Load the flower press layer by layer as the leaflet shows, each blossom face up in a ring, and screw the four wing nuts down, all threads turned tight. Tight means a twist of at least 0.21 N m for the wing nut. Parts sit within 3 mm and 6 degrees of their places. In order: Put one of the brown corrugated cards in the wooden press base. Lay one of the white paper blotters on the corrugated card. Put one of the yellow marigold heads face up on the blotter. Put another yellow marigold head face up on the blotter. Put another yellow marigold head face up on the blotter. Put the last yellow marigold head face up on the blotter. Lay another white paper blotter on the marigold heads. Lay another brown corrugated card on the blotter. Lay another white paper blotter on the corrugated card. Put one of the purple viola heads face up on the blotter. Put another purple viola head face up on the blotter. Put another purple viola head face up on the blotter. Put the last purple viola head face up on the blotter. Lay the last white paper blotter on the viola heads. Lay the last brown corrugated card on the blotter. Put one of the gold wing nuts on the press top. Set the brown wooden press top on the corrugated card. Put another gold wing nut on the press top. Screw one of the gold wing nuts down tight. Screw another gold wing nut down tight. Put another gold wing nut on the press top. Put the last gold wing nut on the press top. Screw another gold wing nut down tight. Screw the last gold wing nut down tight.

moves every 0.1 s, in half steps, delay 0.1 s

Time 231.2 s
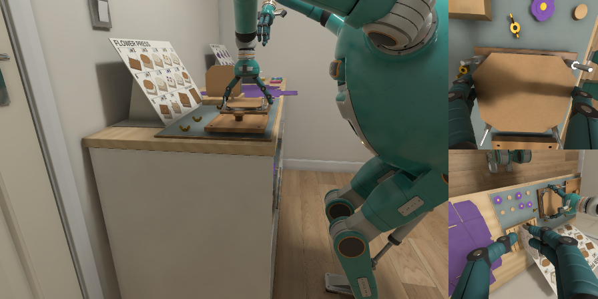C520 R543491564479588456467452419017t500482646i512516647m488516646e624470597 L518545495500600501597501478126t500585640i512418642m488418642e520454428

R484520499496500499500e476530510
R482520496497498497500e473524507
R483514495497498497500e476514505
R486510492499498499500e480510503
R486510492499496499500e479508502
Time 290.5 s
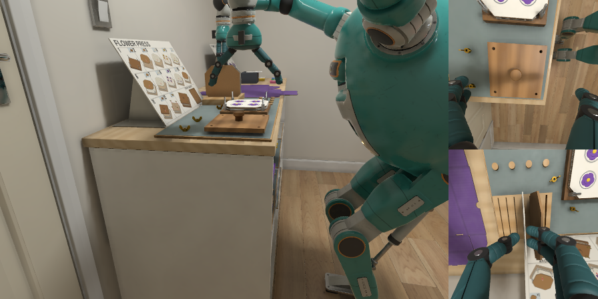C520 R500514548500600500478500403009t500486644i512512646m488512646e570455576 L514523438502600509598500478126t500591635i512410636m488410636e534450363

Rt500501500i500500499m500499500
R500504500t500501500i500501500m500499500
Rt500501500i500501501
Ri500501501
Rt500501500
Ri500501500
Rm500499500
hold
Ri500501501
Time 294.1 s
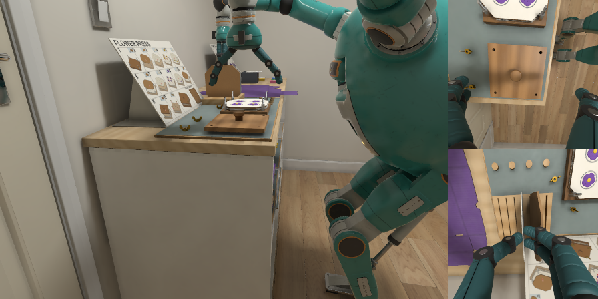C520 R500514548500600500478500403000t500491645i512508646m488507646e570455576 L514522440503599511598500478126t500591635i512410636m488410636e533450364

R501484499 L524476582525500494500e488490524
R513472498 L528472600531500494500e485488533
R530462495 L531468608535500492500e484492534
R554460491496500499500 L534468611537500491500e479498538
R576460485490500502500 L534466611537500491500e479498544
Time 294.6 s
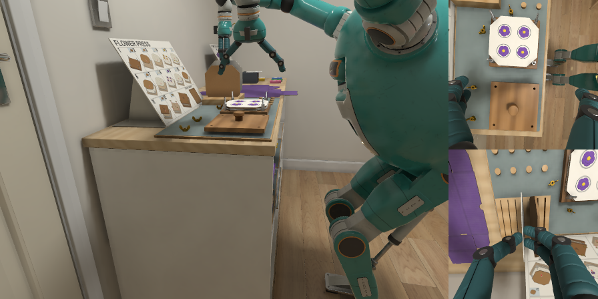C520 R505508547500600500478500403000t500491645i512508646m488507646e575452578 L521515465508593537598500478126t500591635i512410636m488410636e528448373

R592464480485500504500 L533466613537500491500
R600466480477500503500 L533468613535500492500
R600468480468500505500 L533468613535500492500e478502554
R597474480459500508500 L534468614537500491500e481500560
R585480485453500508500 L533470613537498491500
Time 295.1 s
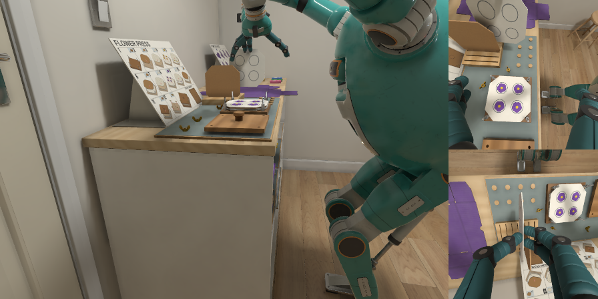C520 R530498541495598479478478405000t500491645i512508646m488506646e600456591 L531505497515575564598500478126t500591635i512410636m488410636e523447388

R568486488455500509500 L530476607535498492500
R544492492466500506500 L525484592534500494500
R527496495480500503500 L521494573528500494500
L511502549521500495500
L505506527513500498500
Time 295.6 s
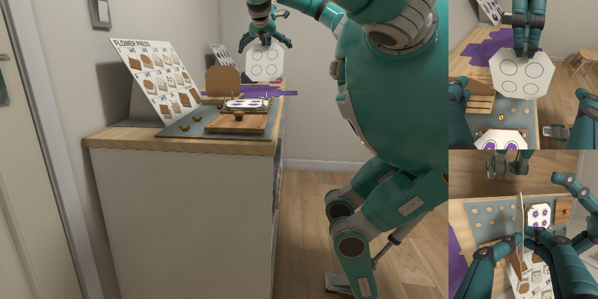C520 R544495538488587452481450415000t500491645i512508646m488506646e617463596 L538500522519553583598500478126t500591635i512410636m488410636e519450404

R500500500499498499500 L502506510
R500500500 L500500503503500500500
hold
hold
hold
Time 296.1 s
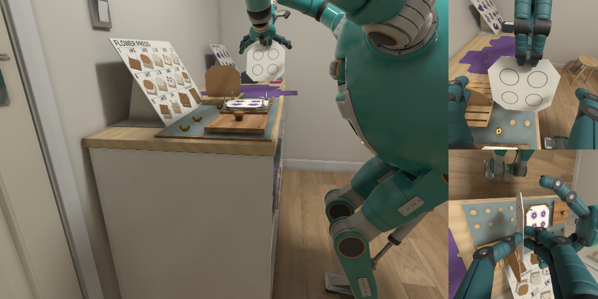C520 R544495538489586451481450416000t500491645i512508646m488506646e616463596 L538501525519550585598500478126t500591635i512410636m488410636e519450405

L502508507504502499500
L502514516511504497500
L502522524517506494500
L505526530520508494500
L505524530515506496500
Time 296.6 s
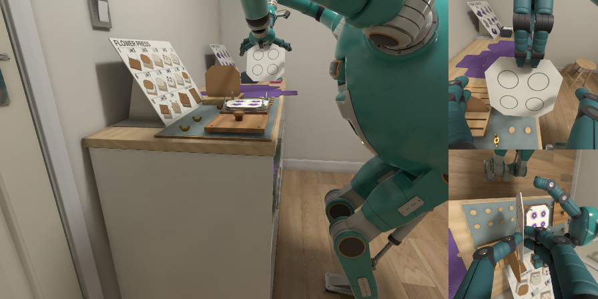C520 R544495538489587451481450416000t500491645i512508646m488506646e616463596 L539504529524541588597499474126t500591635i512410636m488410636e514462407

L506516528508502497500
L506510523504502499500
L504506515
L502504507
hold
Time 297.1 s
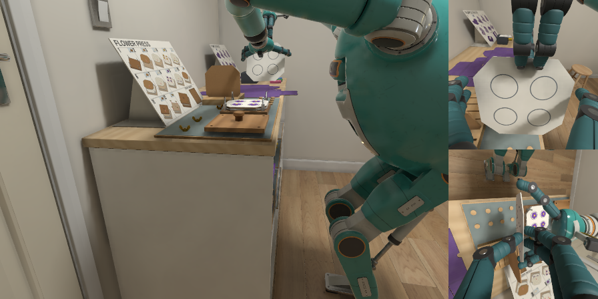C520 R544495538489587451481450416000t500491645i512508646m488506646e616463596 L540508535527535590596499472126t500591635i512410636m488410636e512468412

hold
Ri500498499m500499500
Lt500497503i500505504m500505504
Lt500489508i500513509m500513509
Lt500488508i500513508m500513508
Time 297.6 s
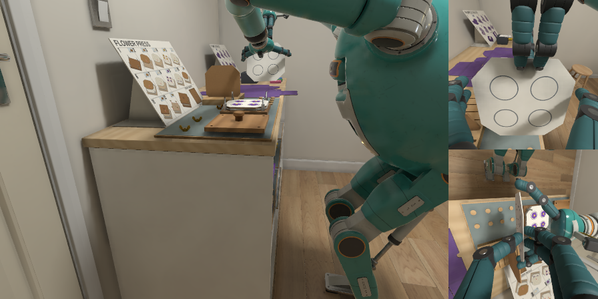C520 R544495538489587451481450416000t500491645i512508646m488507647e616463596 L540508535527535590596499472126t500589637i512412638m488412638e512468412

Lt500497502i500504502m500503502
Lt500497501i500503501m500501500
Rm500497498 Lm500500499
Lt500496502i500504502m500503502
hold
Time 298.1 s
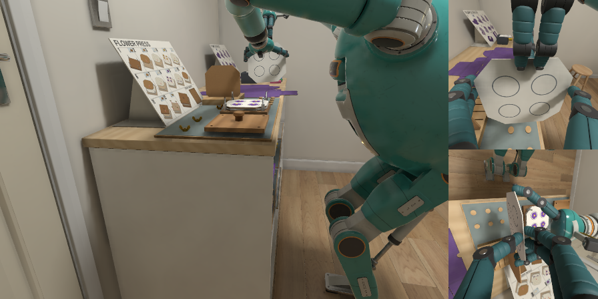C520 R544495538489587451481450416000t500491645i512507646m488507647e616463596 L540508535527535590596499472126t500581642i512419643m488420643e512468412

Lm500502501
Lt500498501i500504502m500502501
Lm500502501
hold
Lt500503498i500500499m500498498
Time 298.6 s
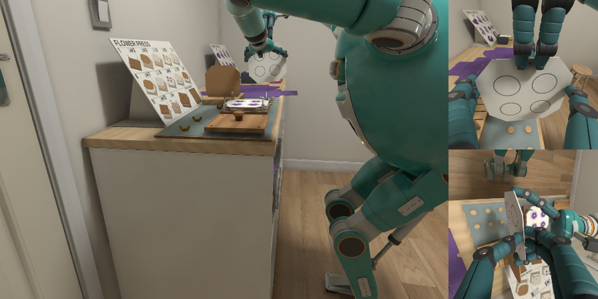C520 R544495538489587451481450416000t500491645i512507646m488508646e616463596 L540508535527535590596499472126t500578643i512421644m488422645e512468412

Lt500509495i500493496m500492495
Lt500512492i500490493m500488492
Lt500510494i500491494
hold
hold
